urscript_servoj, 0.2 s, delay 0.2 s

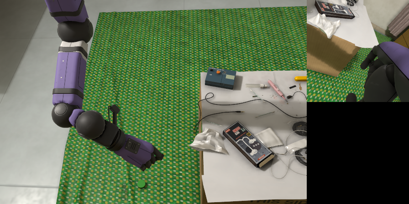R joints 90 -7 83 -68 -47 -9, 201 -246 385, 6 12 -99, 96 -26 3, 29, tips 16 14 109, 16 79 107, 7 36 87, -8 32 78, -19 32 71. Torso joints 16. Base. Camera 333 -661 1224, -12 60 -79, 99 8 -9
servoj([1.5632, -0.1195, 1.4496, -1.1886, -0.8290, -0.1521])
rq_move(176)
set_thumb([0.016, 0.014, 0.109])
set_index([0.016, 0.079, 0.107])
set_middle([0.007, 0.036, 0.087])
set_ring([-0.008, 0.032, 0.078])
set_little([-0.019, 0.032, 0.071])
set_torso([0.016])
set_base([0.000, 0.000, 0.0000])

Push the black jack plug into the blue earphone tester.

servoj([1.1414, -0.2596, 1.5934, -0.7618, -0.6975, 0.1200])
rq_move(241)
set_thumb([0.018, 0.032, 0.104])
set_index([0.018, 0.066, 0.104])
set_middle([0.007, 0.036, 0.086])
set_ring([-0.009, 0.032, 0.078])
set_little([-0.018, 0.032, 0.071])
